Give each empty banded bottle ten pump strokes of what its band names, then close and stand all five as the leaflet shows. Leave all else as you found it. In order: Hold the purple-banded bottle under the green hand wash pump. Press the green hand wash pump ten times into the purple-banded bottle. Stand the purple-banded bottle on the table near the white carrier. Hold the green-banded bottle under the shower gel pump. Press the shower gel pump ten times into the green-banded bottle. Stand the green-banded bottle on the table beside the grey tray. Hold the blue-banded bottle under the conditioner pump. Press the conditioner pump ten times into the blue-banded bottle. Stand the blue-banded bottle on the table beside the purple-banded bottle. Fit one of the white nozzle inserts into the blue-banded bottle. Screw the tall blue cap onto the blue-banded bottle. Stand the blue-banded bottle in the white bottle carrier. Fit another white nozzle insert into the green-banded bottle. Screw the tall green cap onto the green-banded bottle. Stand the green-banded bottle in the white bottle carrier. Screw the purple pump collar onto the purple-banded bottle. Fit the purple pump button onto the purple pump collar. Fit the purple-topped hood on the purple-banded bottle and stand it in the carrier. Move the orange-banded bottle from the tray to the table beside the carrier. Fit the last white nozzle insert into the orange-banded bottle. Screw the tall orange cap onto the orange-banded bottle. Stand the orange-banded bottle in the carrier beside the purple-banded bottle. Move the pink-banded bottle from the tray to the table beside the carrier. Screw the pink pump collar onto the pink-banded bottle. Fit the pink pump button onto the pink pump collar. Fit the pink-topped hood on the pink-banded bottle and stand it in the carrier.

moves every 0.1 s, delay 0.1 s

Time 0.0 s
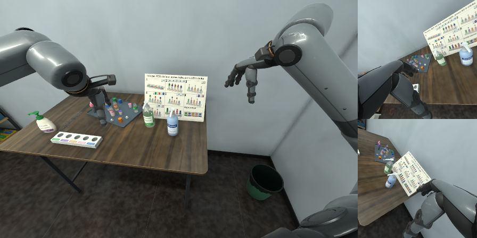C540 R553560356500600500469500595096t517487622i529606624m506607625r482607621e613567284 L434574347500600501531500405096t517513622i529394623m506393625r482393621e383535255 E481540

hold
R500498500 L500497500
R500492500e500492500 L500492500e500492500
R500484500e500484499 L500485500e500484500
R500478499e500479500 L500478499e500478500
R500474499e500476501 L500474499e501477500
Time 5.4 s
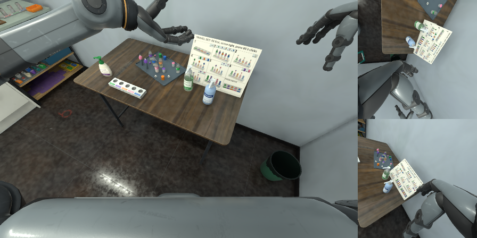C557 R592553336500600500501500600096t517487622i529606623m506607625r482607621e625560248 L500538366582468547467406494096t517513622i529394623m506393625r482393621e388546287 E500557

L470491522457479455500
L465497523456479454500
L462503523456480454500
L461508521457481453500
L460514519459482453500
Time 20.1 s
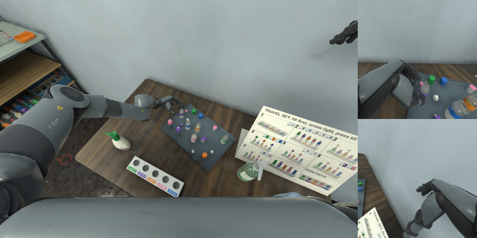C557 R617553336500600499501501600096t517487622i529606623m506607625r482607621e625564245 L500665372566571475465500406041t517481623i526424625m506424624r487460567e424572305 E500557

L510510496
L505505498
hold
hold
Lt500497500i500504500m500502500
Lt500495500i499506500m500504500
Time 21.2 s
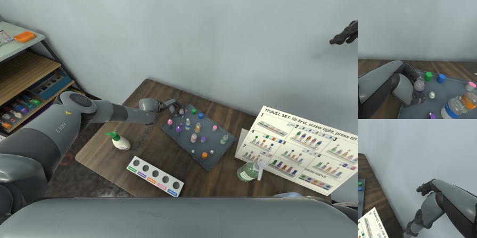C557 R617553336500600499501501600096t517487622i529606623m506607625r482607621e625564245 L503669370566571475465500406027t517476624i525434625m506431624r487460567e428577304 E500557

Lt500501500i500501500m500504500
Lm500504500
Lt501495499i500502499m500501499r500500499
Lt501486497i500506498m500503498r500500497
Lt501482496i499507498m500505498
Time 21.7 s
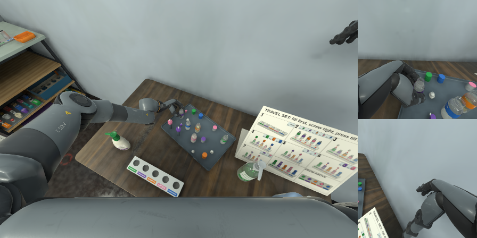C557 R617553336500600499501501600096t517487622i529606623m506607625r482607621e625564245 L503669370566571475465500406024t517476624i525436624m506434624r487460567e428576304 E500557

L500500500i499507498r500500497
Li499508498m500506498r500500497
Lm500507498r500500497
Lt502485496r500500497
Lt502484496r500500497
Li499509497m500507497
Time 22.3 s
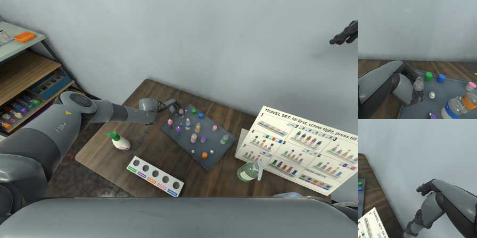C557 R617553336500600499501501600096t517487622i529606623m506607625r482607621e625564245 L503669370566571475465500406022t516474623i525436625m506434624r487460561e428577304 E500557

Rt517509502i501507497m500503500r500501500 Lr500499497
Rt548538497i502518491m500516497r499508497
Rt559568480i503530480m500531489r498520491
Rt537587460i503528478m500531486r497525486 Lr500499499
Rt495580455m500527482r497525482
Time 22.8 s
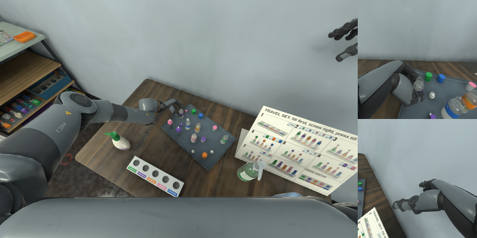C557 R617553336500600499502501600078t576536612i532630610m506631618r481622615e625564245 L503669370566571475465500406022t516474623i525437624m506434624r487459557e428577304 E500557

Rt478550471i501506494m500514489r498516487
Rt486517491i500502497m500506494r499506495
Rt494501502i499490509m500496503r500499501
Rt495487510i496463525m500459520r503474516
Rt486474512i493432526m500412506r507431515
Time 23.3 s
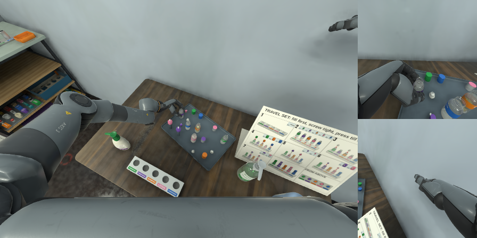C557 R617553336500600500502500600025t563598578i532633607m506646608r479639603e625564245 L503669370566571475465500406022t516474623i525437624m506434624r487458557e428577304 E500557

Rt475462508i493426511m500407469r508408480
Rt468459497i495451500m500442452r505431453
Rt475470493m500482465r502471456
Ri499493498
Rt493496496i500497499r500499493
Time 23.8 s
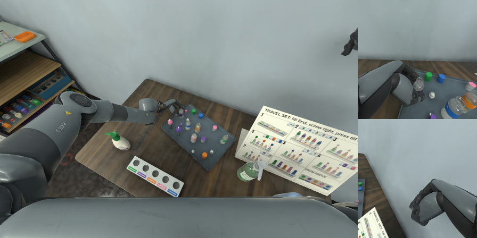C557 R617553336500600500501500600000t529547584i524553625m506545577r487540572e625565245 L503669370566571475465500406022t516474623i525437624m506434624r487458557e428577304 E500557

R499500500t497498498i500496499r500501496 L500499500
R493503502500499500500i500496499r500501497 L500492500
R484506506501498500500 L499484500t502482495r500499500
R469511511502497500500 L497481501501500501500m500507497
R456517515502496500500 L494483502501499501500i499509497m500508497
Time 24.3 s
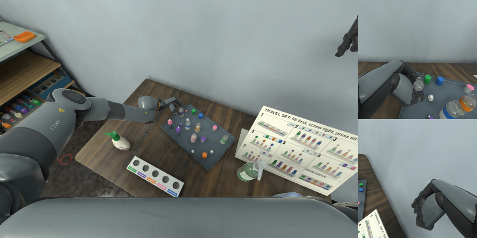C557 R612555338500600501500499600000t524544581i524548624m506544575r487540567e624565246 L503664370566571476466500406022t516474623i525437624m506434624r486457557e425574305 E500557

R448520518502495501500 L482489507501498502500t502481495
R444521520503494501500 L468497512501498503500t502480494i499510497
R443523521503494501500 L454501518501497504500m500509497
R443523521503494501500 L445502522502496505500
R442522520503494501500 L439501524502495505500
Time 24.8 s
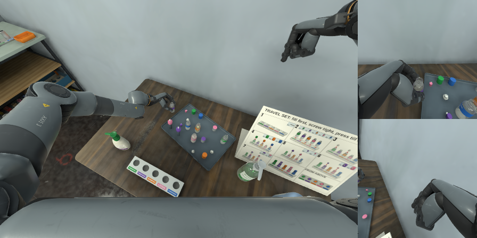C557 R583567349499600504489496599000t524544581i524548624m506544575r487540567e623565252 L486661377563575481470500405022t516474623i525437624m506434624r486457557e418568304 E500557

R443522520503494501500 L441501522502496505500
R442522521503494501500 L442501517502496506500e494496498
R443522521504494502500 L446502508502495505500e488495496
R443523521504494502500 L450502494502495505500
R442522520503494501500 L455502479501496505500
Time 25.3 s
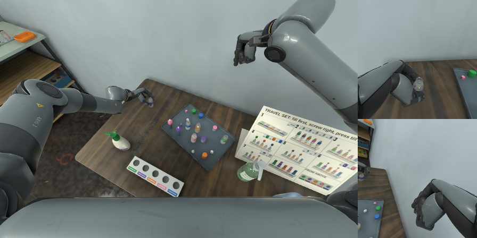C557 R551579361497600509478490597000t524544581i524548624m506544575r487540567e616568269 L455662386556582489479502402022t516473623i525436624m506434624r486457557e414565303 E500557

R442521518503494501500 L458501464501496506500
R443522515504495501500 L460502452501495506500
R444521506504495501500 L462501449501496505500
R447520496503494501500 L464500449501496505500
R451520487503494502500 L466500451501496505500
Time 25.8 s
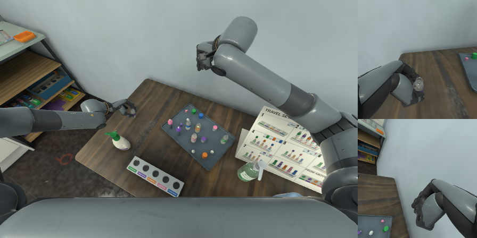C557 R520591368495599514468486594000t524544581i524548624m506544575r487540567e600577286 L432663364548588496487502401022t516473623i525436624m506434624r486457557e388561284 E500557

R454519481503495502500 L467500454501497505500
R454519477502495501500 L468500456501497504500
R452519475502495501500 L466501454501496504500
R451520474503495502500 L466502454502496504500
R449521473503495502500 L470502458501496504500
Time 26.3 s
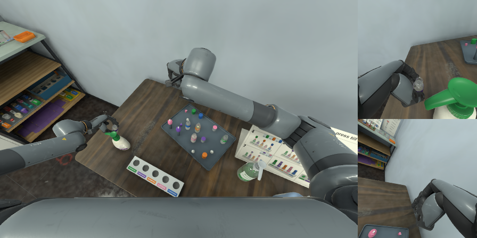C557 R493602357492598517459481589000t524544581i524548624m506544575r487540567e587586290 L411663339539592501494504400022t516473623i525436624m506434624r486457557e373565250 E500557

R447521472502494501500e470513504 L478501467501497503500
R447521472502494501500e469511504 L491500480500498502500
R447522473502494502500e467512501 L503499490500498501500
R448522473502494502500e465512499 L512496496
R447521471502494502500e463510498 L513495497
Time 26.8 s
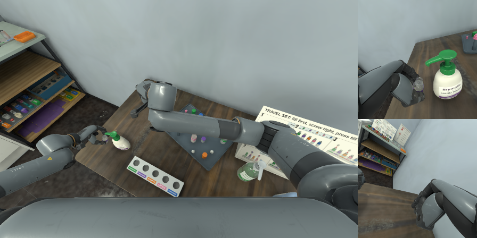C557 R463614342487597520450476583000t524544581i524548624m506544575r487540567e570594292 L405663326534594504498505400022t516473623i525436624m506434624r486457557e373566231 E500557

R447521471502494502500e462509496 L508497498
R448521472503494502500e462507495
R449521474503495502500e462505493
R456519477502495501500e466503493
R469514483501496501500e477501494
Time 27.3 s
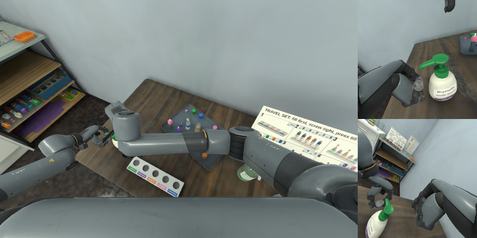C557 R433625327483596523442471576000t524544581i524548624m506544575r487540567e548598290 L408662325534594504498505400022t516473623i525436624m506434624r486457557e373567228 E500557

R482512490501498502500 L501500500
R493514496500498501500
R500513500
hold
hold
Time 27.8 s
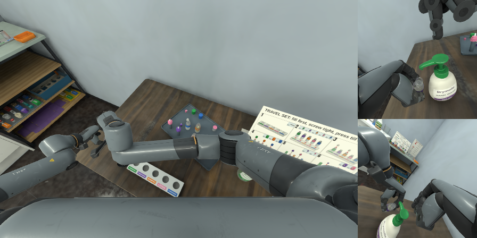C557 R426632323481595523439470573000t524544581i524548624m506544575r487540567e541599287 L408662326534594504498505400022t516473623i525436624m506434624r486457557e373567228 E500557

R500500500
hold
hold
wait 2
R501507499 L503496499
R503514498 L507491499501500500500
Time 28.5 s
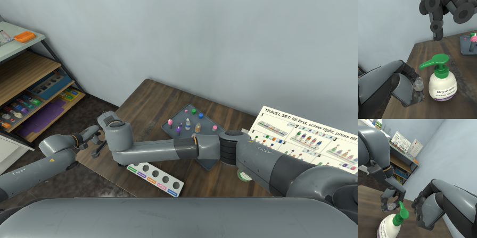C557 R426632323481595523439470573000t524544581i524548624m506544575r487540567e541600287 L408662326534594504498505400022t516473623i525436624m506434624r486457557e373567228 E500557

R503517498 L508490499
R502516499 L508491498
R501509500
L501499500
hold
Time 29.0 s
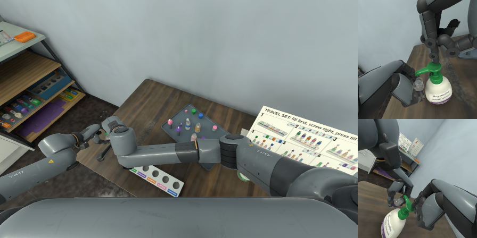C557 R427640322481595523439470573000t524544581i524548624m506544575r487540567e542602285 L411658325534594505498506400022t516473623i525436624m506434624r486457557e373567226 E500557

R500500500
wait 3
R500501500
R501503500
R501508500
R501513500 L500499500501500500500
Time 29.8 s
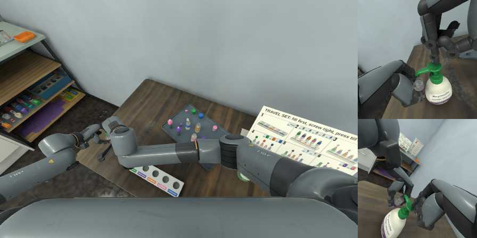C557 R427640322481595523439470573000t524544581i524548624m506544575r487540567e542602285 L411658325534594505498506400022t516473623i525436624m506434624r486457557e374567226 E500557

R501517499500500500500e500502498
R500519500e499502499 L500501500
R500516501
R500511501
R500505501i500498499
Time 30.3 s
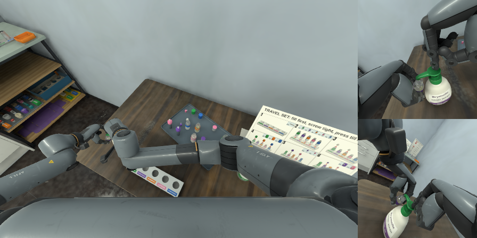C557 R427644323479595524440468573000t524544581i524548624m506544575r487540567e542603285 L411658325534594506498507400022t516473623i525436624m506434624r486457557e373568225 E500557

R500498501
R500493501i500497499
R501492500i500497499
R501496500i500497499
Ri500499500
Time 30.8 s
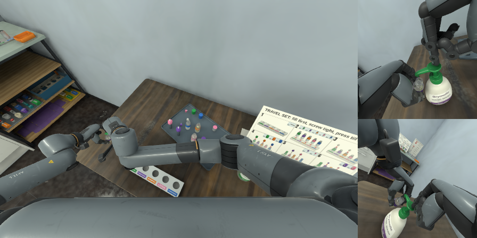C557 R427640322480595524439469573000t524544581i523547624m506544575r487540567e543602285 L411658325534594506498507400022t516473623i525436624m506434624r486457557e374567225 E500557

R500506500
R500512500
R501516500
R501519500
R500516501i500499500
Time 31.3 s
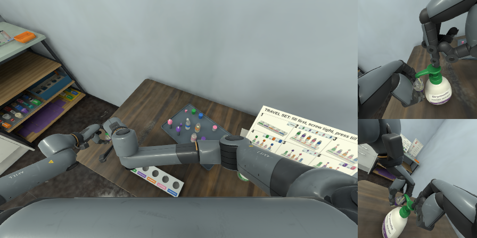C557 R427642323479595524440468573000t524544581i524548624m506544575r487540567e542603285 L411658325534594506498507400022t516473623i525436624m506434624r486457557e373567225 E500557

R500511501
R500505501
R500498500e500496504
R500493500
R501492500
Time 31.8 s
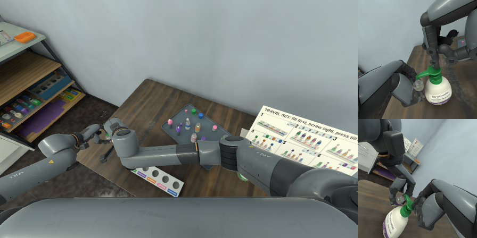C557 R427642323479595524440468573000t524544581i524548624m506544575r487540567e542602285 L411658325534594506498507400022t516473623i525436624m506434624r486457557e373568225 E500557

R501496500
hold
R500499500
hold
hold
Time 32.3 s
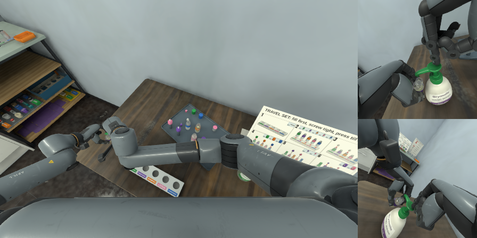C557 R428640322480595524439469573000t524544581i523547624m506544575r487540567e542602285 L411658325534594506498507400022t516473623i525436624m506434624r486457557e374568225 E500557

hold
R500507500
R500513500
R501516500
R501519500
